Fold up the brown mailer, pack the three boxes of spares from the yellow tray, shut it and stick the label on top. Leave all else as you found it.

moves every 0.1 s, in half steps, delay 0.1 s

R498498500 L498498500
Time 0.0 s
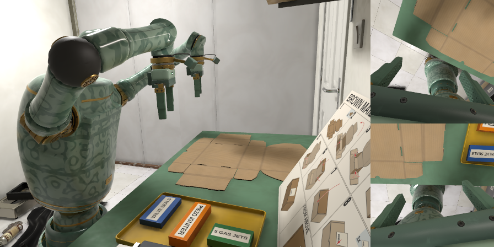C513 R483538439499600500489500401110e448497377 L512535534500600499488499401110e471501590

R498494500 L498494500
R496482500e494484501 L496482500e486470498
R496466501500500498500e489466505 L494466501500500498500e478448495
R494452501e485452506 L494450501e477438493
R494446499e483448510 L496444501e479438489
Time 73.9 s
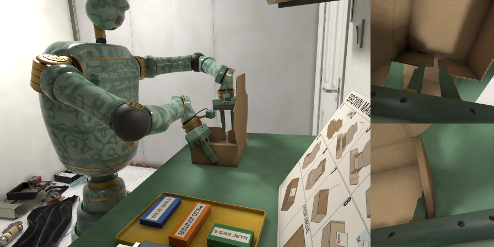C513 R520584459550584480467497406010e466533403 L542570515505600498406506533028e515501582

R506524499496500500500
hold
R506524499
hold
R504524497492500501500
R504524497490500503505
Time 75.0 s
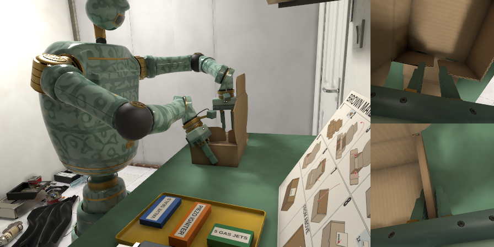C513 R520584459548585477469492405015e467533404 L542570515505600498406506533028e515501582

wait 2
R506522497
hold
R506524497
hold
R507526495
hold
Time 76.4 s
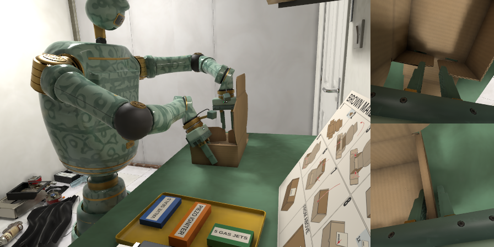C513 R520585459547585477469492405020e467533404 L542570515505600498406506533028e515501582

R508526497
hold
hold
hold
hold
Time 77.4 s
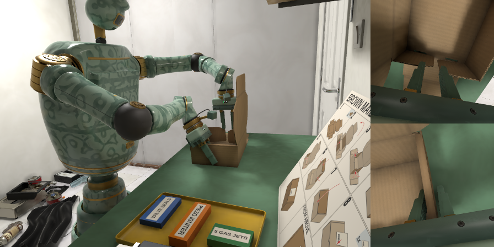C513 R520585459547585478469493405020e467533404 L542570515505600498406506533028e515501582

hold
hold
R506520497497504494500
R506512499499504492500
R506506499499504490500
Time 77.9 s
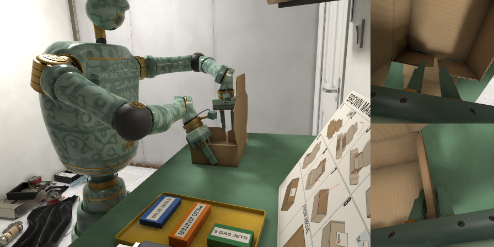C513 R520585459547586479469494405020e466533403 L542570515505600498406506533028e515501582

R504500500501504492500
R502500500499502494500
hold
hold
L502492502
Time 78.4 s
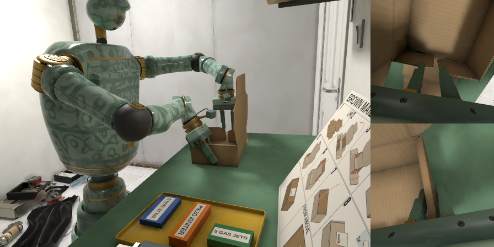C513 R520584459550584479468496405020e466534403 L542570515505600498406505533028e515501583

R500506500500500498489 L503474506
L511458524499492506500
R502506500 L517452544497482510496
R505506509498502500497 L522470553495474511500
R508506519 L522490551494468513497
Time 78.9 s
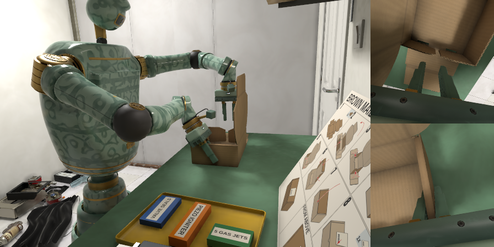C513 R521584460550584480467497405010e466534403 L545561523499600496403500522025e512497589

R509506525496500500500 L522502549494466515500
R509506525 L522504547494466515497
R509506525 L520506547494466515500
R509506525 L520506547494466513500
R509506525 L520506547494466513500
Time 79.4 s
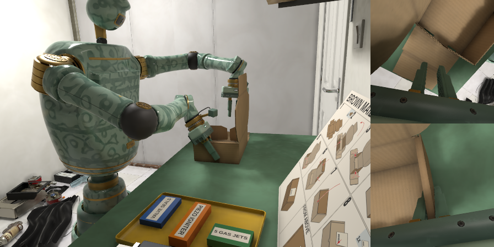C513 R523584467550584480468497405010e469534410 L551562535488599488401487491020e509499595

R507506523 L520506547494466515496
R504506515 L520506547492466515500
L521504545492468513497
L519504545494468513500
L518506547494466513500
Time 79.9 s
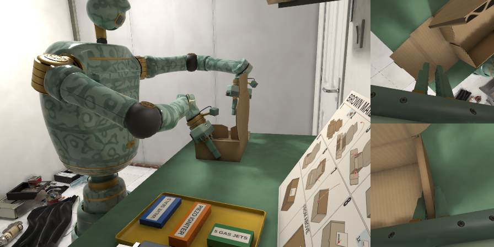C513 R524584470550584480468497405010e471535413 L556563548481595476411473464013e506501599

L520506547494466515500
L521506545494466515496
L517510540494466513500
L515516538494466513500e496506503
L514522536494466513500
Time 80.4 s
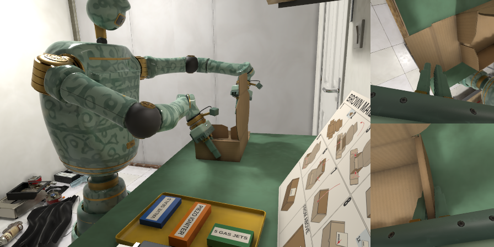C513 R524584470550584480468497405010e471535413 L561565559477590464431459440008e506503601

L514526532494468513500
L511534528494468513500
L509540521492466513492e498538500
L506548519492466515500e496548498
L502556514494468513500e496550498
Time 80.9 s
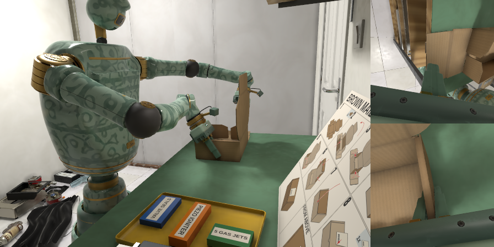C513 R524584470550584480468497405010e470535413 L564575566479584451458447426000e506511600

L501566504495474511500e495552491
L499570496497480508500e498552488
L497560492e498544488
L495544491500496500500e497532492
L497524494
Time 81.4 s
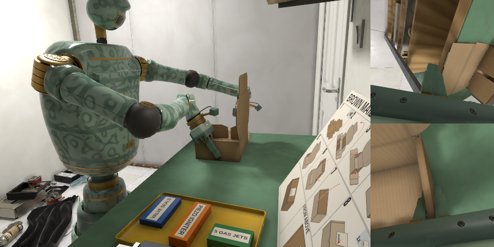C513 R524584470550584480468497405010e471535413 L563591565481582446473442423000e505523597

hold
hold
hold
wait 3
L498498500
hold
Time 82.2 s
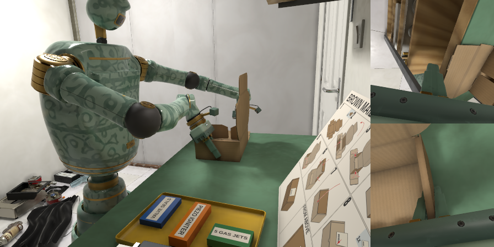C513 R524584470550584480468497405010e471535413 L563592565481582446473443423000e505524597

hold
hold
R500506500496500500506 L498502484
L496496469500502500500e496508501
L495470473
L496440483
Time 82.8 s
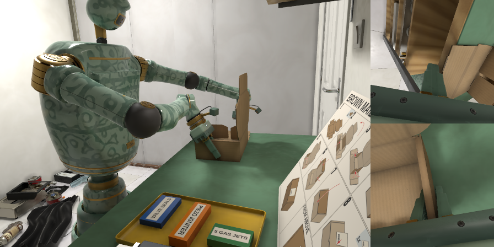C513 R524584470550584480468497405016e471535413 L563591561481582446473443423000e504524598

L493416477
L488408468498500500510
L485412460496500501508
L485426460494502503500
L491454473494502503500
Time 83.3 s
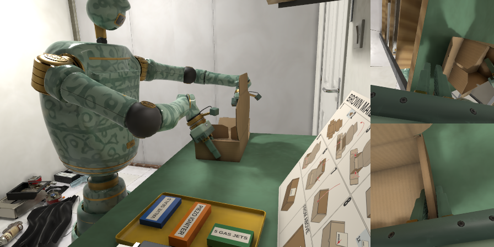C513 R524584470550584479468496405016e471535413 L560569554481581445473442423006e502515604

hold
hold
L500500500
hold
hold
L491490473492500503528
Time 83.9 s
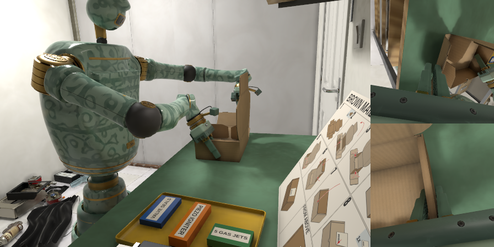C513 R524584470550584479468496405016e471535413 L559566552480580443473440425006e502515604

L481484443485502504540
R500506498 L476494431483502506540
L476510433483500506540
L476522436489500505531e503512492
L475524438496500501509
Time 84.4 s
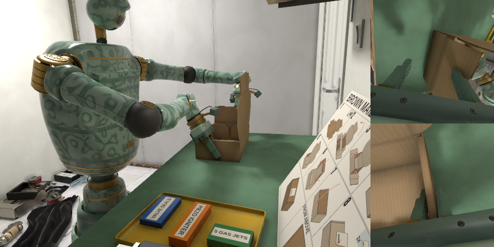C513 R524584470550584479468496405016e471535413 L555566538476571434476430433094e502518603

L479512445
L480500449504500499479
L482492449508500497500
L482492453513500494476
L486498464520498488500
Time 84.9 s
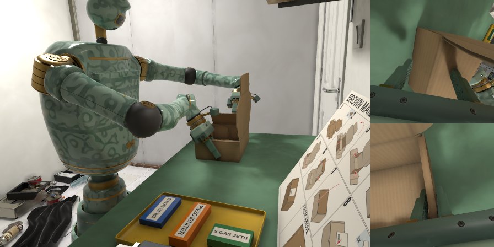C513 R524584470550584479468496405016e471534413 L549567523477573436475432431061e504518600

L491508477524496483503
L496512487522496483500
L497512494518496486506
L499512496516496488500
L499512494516496488500
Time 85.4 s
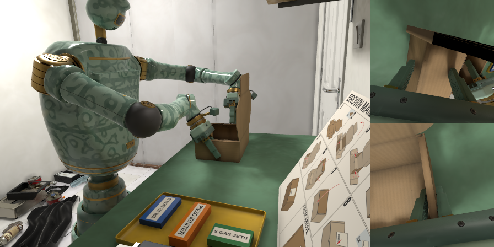C513 R524584470550584479468496405016e471534413 L548569519490586450470450419065e505515600

L499512494516496486500
L499512496516498486500
L498514498516498486500
L500516498514496486500
L500514498512496483500
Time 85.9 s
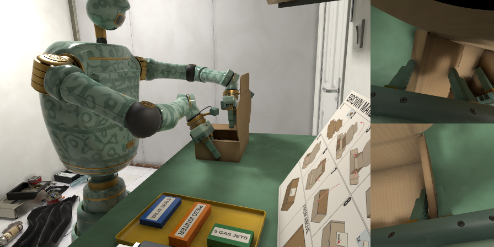C513 R524584470550584479468496405016e471535413 L547572518502593463468466412065e507514598

L498514500512498483497
L498514502512498483500
L498514502510496483497
L500514502508498483500
L500514504508498485492e500500500
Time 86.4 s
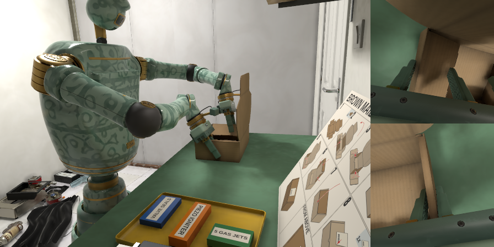C513 R524584470550584479468496405016e471535413 L547575518519595474466481408060e507514598

L499512506508498483500e500498500
L498512504508498483495
L500512504508498483500
L500512504506500485490
L499512506506500485500
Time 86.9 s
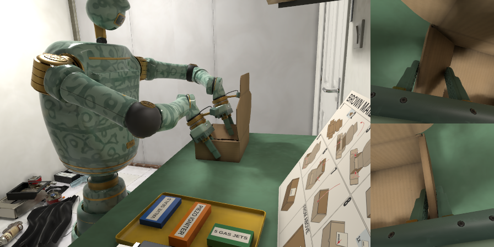C513 R524584470550584479468496405017e471534413 L548578520535592482466495406043e507515598

L497512506506500485495
L499512508504500482497
L499512510502500482490
L498508514500500486500
L500504514497500492484
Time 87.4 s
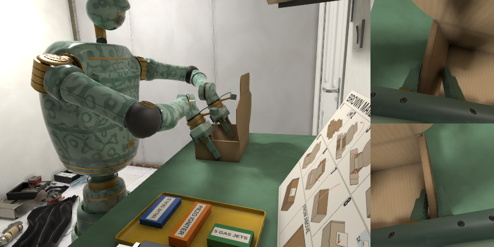C513 R524584470550584479468496405016e471534413 L548580522550585486466504406030e505517599

L499504510499500496500
L501502510502498496490
L503502510504498499490
L503500508504500499490
L503500506504500499490
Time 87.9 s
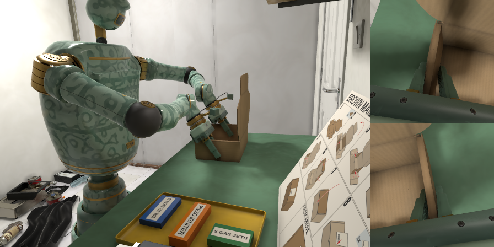C513 R524584470550584479468496405016e471534413 L547580523552584483465502406022e503517602

L503502504506500499490
L503502504506500499490
L503502504506500499490
L503502504506500499490
hold
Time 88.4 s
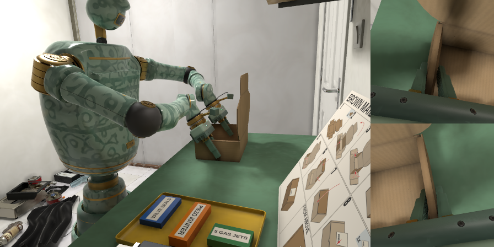C513 R524584470550584479468496405016e471534413 L547579524552584482466501406019e503517602

hold
hold
hold
R500506498500502498491 L501500504
R500508498 L503498504
